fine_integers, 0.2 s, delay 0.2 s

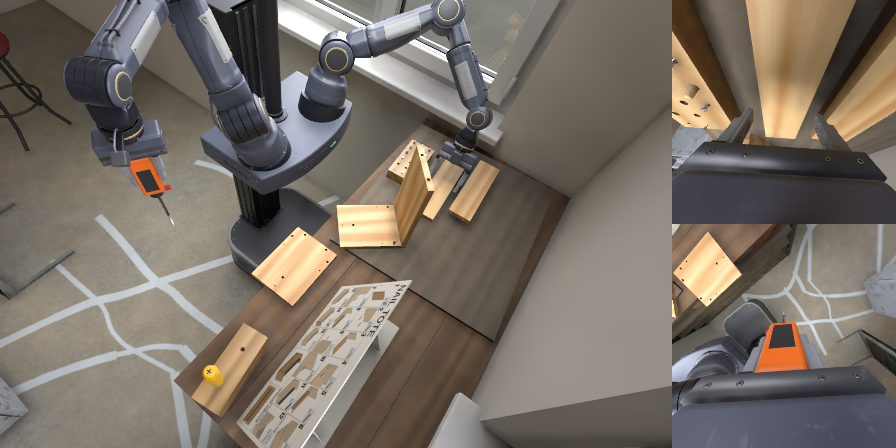R 99 -499 356, 0 0 -100, -51 -86 0, 42. L 538 193 57, 3 -50 -87, 100 7 0, 87. Base. Camera 653 -681 970, -26 47 -84, 79 60 9
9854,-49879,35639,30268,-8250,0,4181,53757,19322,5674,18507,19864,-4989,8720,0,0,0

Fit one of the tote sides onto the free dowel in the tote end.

9853,-49853,35747,30270,-8250,4,3211,53802,19349,2987,18502,19861,-4965,8720,-9,6,5
